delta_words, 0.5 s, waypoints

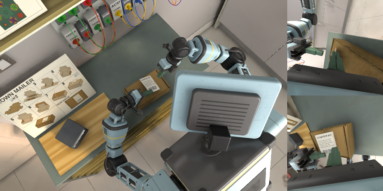R 41 1037 429, -44 85 -30, 71 53 46, 0. L -13 1058 344, 75 44 49, -37 90 -24, 0. Base. Camera 1165, -4 95 29, 100 4 0

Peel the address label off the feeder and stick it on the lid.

R left 29 down 28 near 22 tipnear 3 tipleft 5 open 1 L right 0 open 1
